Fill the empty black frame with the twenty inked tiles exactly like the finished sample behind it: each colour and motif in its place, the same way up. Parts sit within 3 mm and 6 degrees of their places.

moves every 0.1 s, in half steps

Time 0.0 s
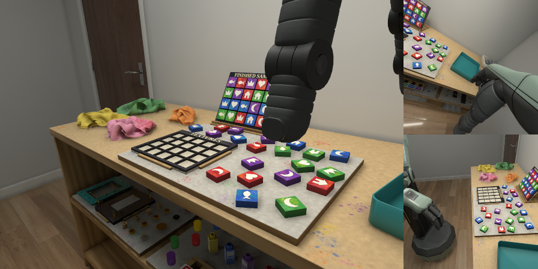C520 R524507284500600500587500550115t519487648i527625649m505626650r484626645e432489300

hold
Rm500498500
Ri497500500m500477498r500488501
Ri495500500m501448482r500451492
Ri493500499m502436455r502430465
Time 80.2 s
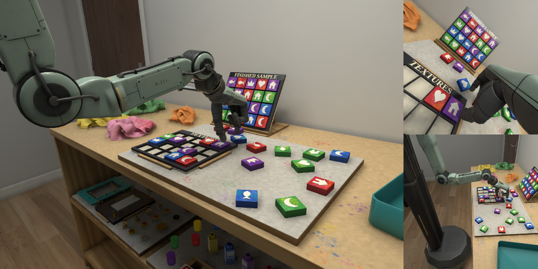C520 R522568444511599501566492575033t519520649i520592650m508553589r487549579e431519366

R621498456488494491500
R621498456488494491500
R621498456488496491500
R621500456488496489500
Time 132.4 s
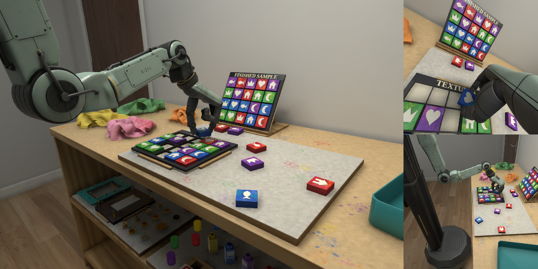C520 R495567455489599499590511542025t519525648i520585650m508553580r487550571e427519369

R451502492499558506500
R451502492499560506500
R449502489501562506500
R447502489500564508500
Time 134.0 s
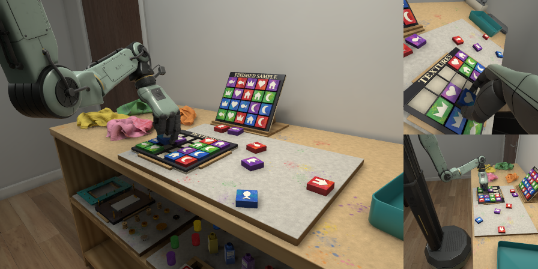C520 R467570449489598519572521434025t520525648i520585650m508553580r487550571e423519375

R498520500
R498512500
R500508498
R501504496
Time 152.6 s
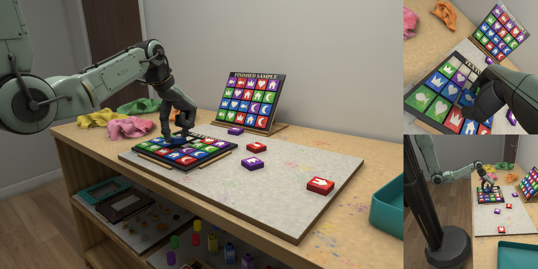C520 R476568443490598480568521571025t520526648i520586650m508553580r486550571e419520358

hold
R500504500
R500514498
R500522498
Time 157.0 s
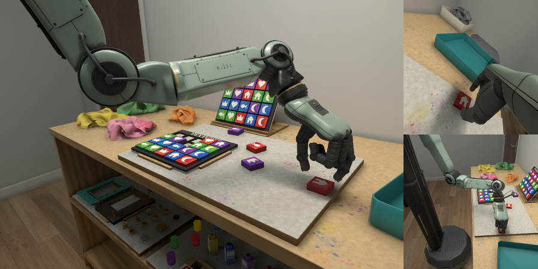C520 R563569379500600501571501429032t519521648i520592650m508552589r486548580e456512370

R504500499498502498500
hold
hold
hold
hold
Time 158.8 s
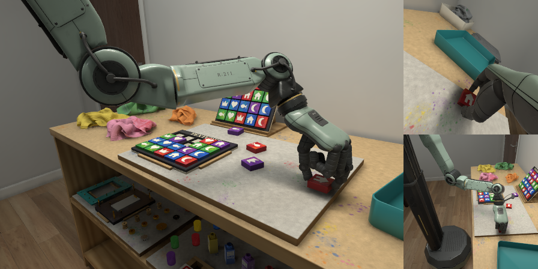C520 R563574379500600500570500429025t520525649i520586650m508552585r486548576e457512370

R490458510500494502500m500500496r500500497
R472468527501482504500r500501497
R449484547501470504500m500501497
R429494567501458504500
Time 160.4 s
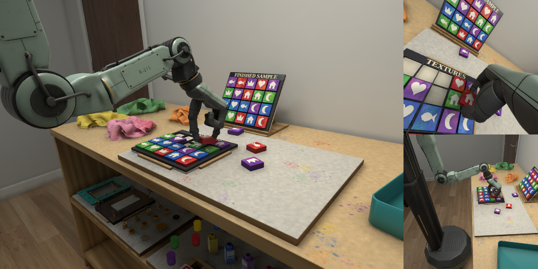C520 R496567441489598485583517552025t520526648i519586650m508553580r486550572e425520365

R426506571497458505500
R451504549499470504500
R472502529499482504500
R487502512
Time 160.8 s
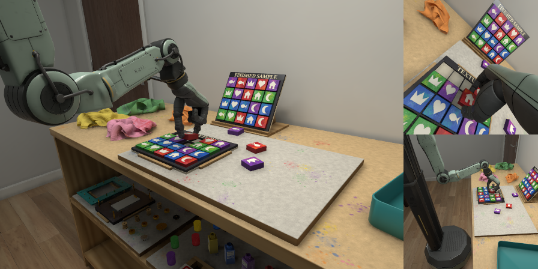C520 R485568451491598480568521570025t520526648i519586650m508553580r486550572e426519368

R497502505
R500500502502500500500
R500500500502500500500
hold
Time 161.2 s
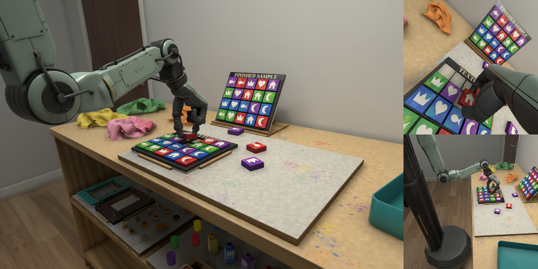C520 R484568452491598480568521571025t520526648i519586650m508553580r486550572e426519368

R500502500
R500512500
R498520500500500502500
R498518498
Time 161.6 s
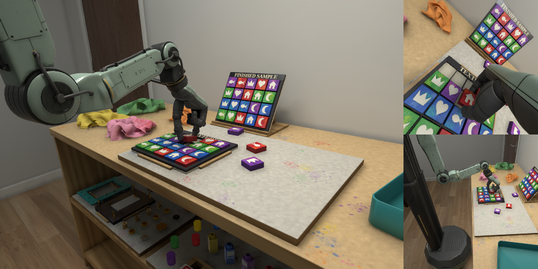C520 R484571452490598480567521571025t520526648i519586650m508553580r486550572e425519368

R500512500
R500508502
R499504504
R500504502
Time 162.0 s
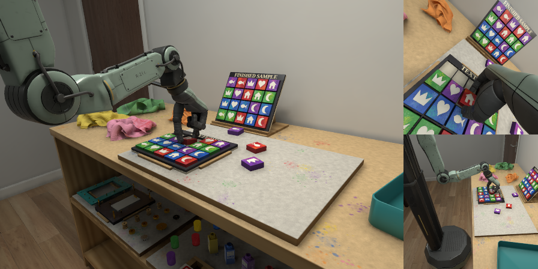C520 R484573452490597480567522571025t520526648i519586650m508553580r486550572e426519368

R500506500
hold
hold
hold
Rt500503500i500498500
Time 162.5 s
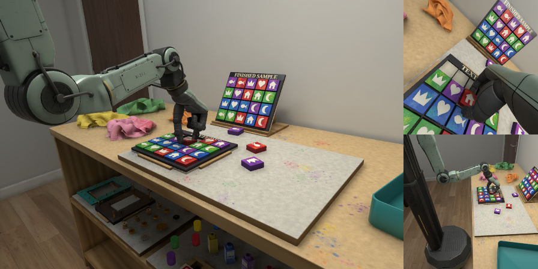C520 R484573452490598480567521571025t519526648i519586650m508553580r486550572e425519368

R498500500500498500500t501500500i500500501
Rt500499500i500501500
hold
R502500500t500499500i500501499
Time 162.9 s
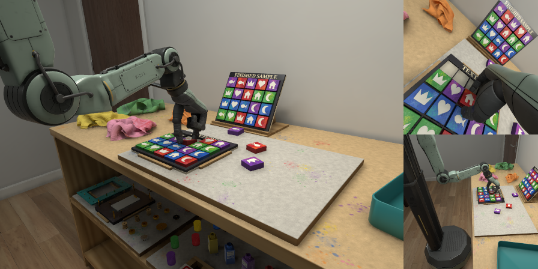C520 R484573452490598480567521571027t519524648i519588650m508553580r486550572e425519368

Rt500499500
Rt500498500i500502500
hold
R500496500t500497500i500503500m500500502r500500501
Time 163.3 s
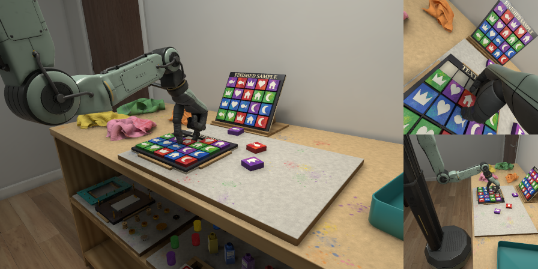C520 R484573452490598480567521571029t519523648i519589650m508553580r486550572e425519368

R500488500m500499505r500499504
R500480498t500498500i500502500m500500507r500499506
R505474495500502500500m500500506r500499506
R518478483502506498500m500500504r500499504
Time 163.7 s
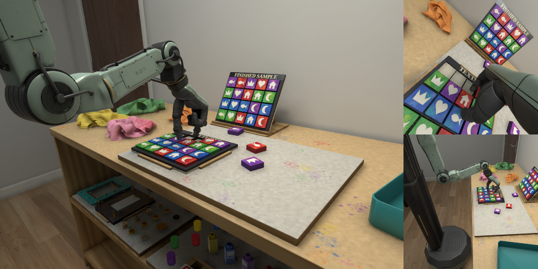C520 R485569451490598481568521571032t519521648i519592650m508553587r486549578e426519368

R540486465505510497500
R560494445507512495500m499500502
R576496430509516494500
R583498423509520494500m500500501
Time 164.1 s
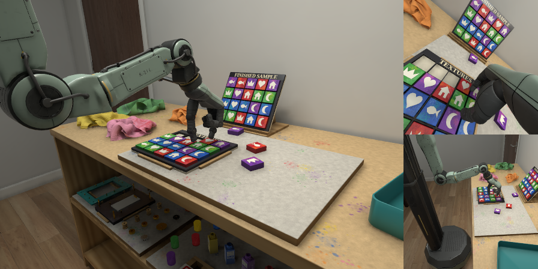C520 R499567439491599488576514564032t519521648i519592650m508553590r486548579e424520364

R586500422507520493500
R588500422508520491500
R588502422508520489500
R583504423508520489500
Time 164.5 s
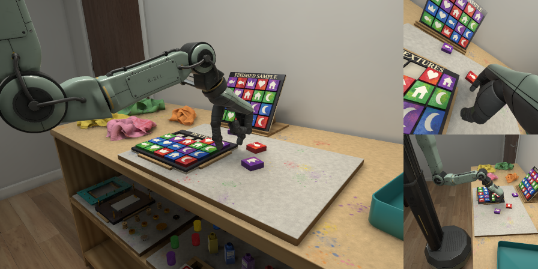C520 R518568422495600496585506552032t519521648i519592650m508552590r486548579e424520361

R578506430506518491500
R560508447504514493500
R537506467503510495500
R518504483
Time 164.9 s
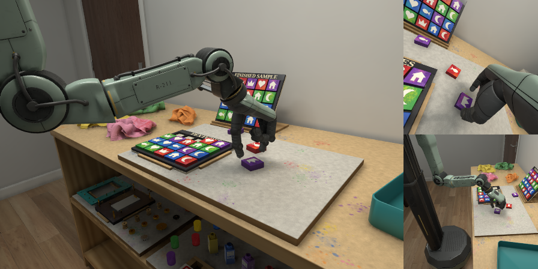C520 R530569412499600501590501544032t519521648i519592650m508552590r486548579e427520361

hold
R500500500498500498500
hold
hold
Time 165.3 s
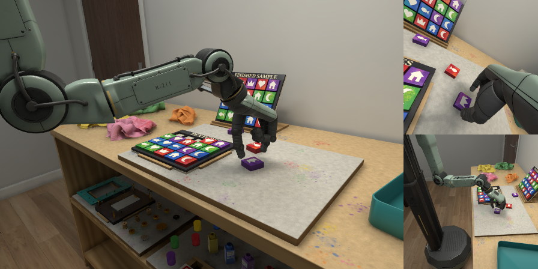C520 R530569412500600500590500544032t519521648i519592650m508552590r486548579e427520361

R500516500
R500530500
R500532500
R500526500t500502500i500499500
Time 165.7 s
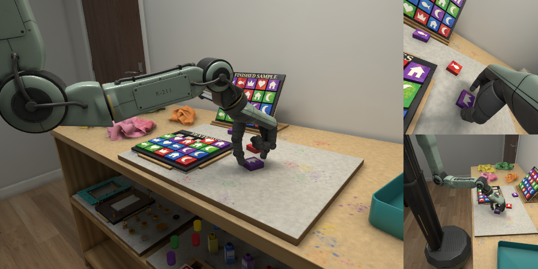C520 R530575412500600500590500544032t519521648i519592650m508552590r486548579e426520361

R500518500t500505500i500496500
R500510502
Rt500504500i500496500
Rt500503500i500496500
Ri500497500m500500499
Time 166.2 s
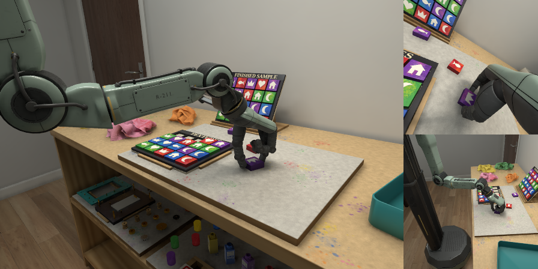C520 R530577412500600500590500544026t519525649i520588650m508552590r486548579e426520361

R500498498t500504499i500496499m500500496r500500497
R500488498r500500496
R500476500t501505499i501495499m500500496
R497464504500498500500m500500496r500500497
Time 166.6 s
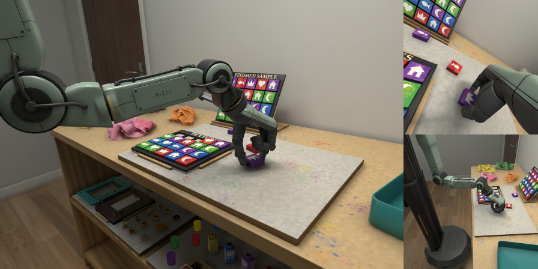C520 R530574412500600500590500544024t519526648i520587649m508552586r486548576e426520361

R492458509500490500500m500500496r500501497
R480468527497472504500t500504500m500500496r500501497
R466484544495452505500
R454494562493432505500
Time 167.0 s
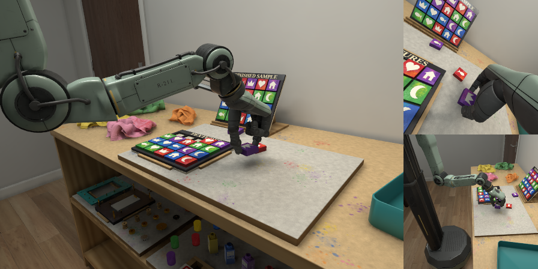C520 R526567417499600498579502562024t520526649i520587649m508553581r486549572e428520361

R444498574491418504500t500505499i500496500r500501499
R441500580491414504500
R436500581491412504500
R436500581491410502500
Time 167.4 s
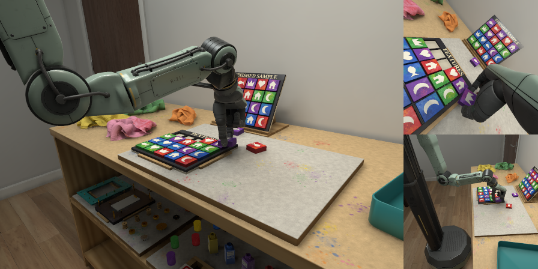C520 R513567434501599489526510596024t520527648i519587650m508553580r486550571e435518367

R436500581492410500500
R435500578492412498500
R435500576493412496500
R440504571495420497500
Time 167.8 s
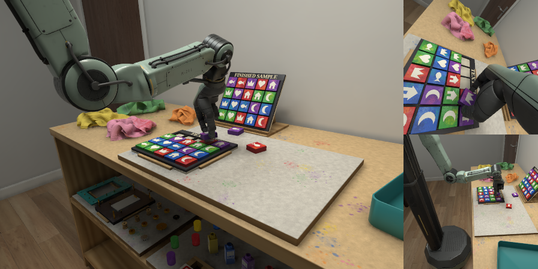C520 R499567450513598487461517590024t520527648i519587650m508553580r486550571e443515378

R448504563495430497500
R463504541496450497500
R479502524500472500500
R492502511
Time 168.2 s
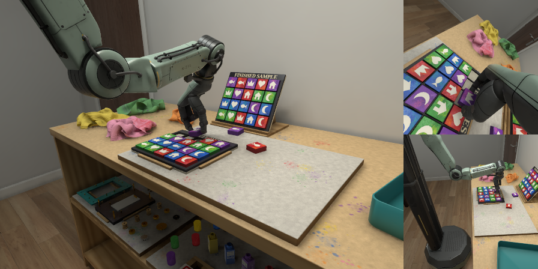C520 R491568460520598490430521568024t520527648i519587650m508553580r486550571e446512386

R498500502500498502500
hold
hold
R500512500502498500500
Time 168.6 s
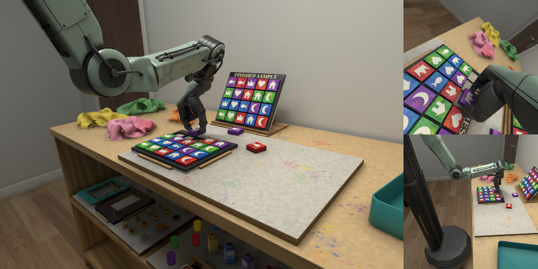C520 R491568461519598490429521568024t520527648i519587650m508553580r486550571e446512387

R503522496502496500500
R503520496
R502512498
R498508500
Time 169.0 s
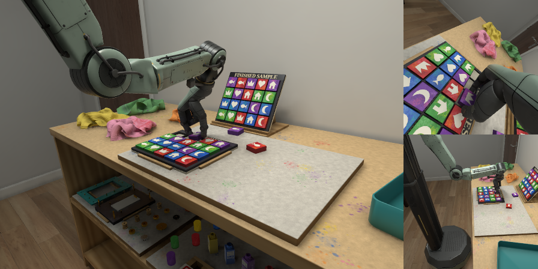C520 R491572460519598491428520566024t520527648i519587650m508553580r486550571e447512387

R496504499
R498502500
R500504500
hold
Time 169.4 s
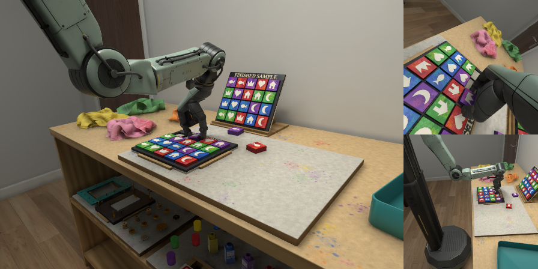C520 R491573460519598491428520567024t520527648i519587650m508553580r486550571e446512387

hold
hold
Rt500502500i501497500
Rt501500500i500499500
